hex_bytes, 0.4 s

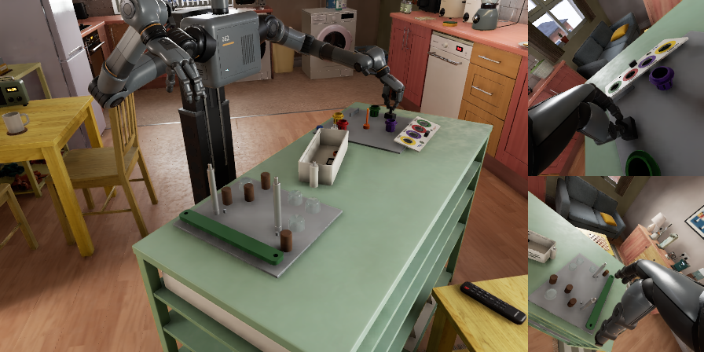R -223 285 967, 0 100 0, 77 0 -63, 96, tips 17 -13 122, 29 106 123, 6 107 125, -18 107 121. L 523 581 1586, 0 100 1, -81 0 58, 0, tips 17 -35 123, 24 -58 125, 6 -44 68, -13 -41 60. Base. Camera 1512, -3 49 87, 100 5 0

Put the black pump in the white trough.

80080080080080080000080080080080080080080080080080080080086A80C5CE7F77ED82AFEB800800800800800800800800800800800800800800800
